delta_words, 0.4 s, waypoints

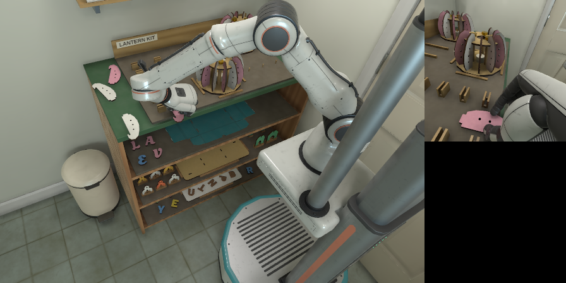R -83 801 872, -15 91 38, 93 -1 37, 11, tips 21 43 176, 22 86 178, 10 63 91, -14 60 82, -31 59 74. Base. Camera 1699, 5 75 65, 100 -7 0

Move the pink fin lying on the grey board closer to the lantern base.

R down 3 near 1 close 11t501508499i501492498m499501500r499500500l501500500
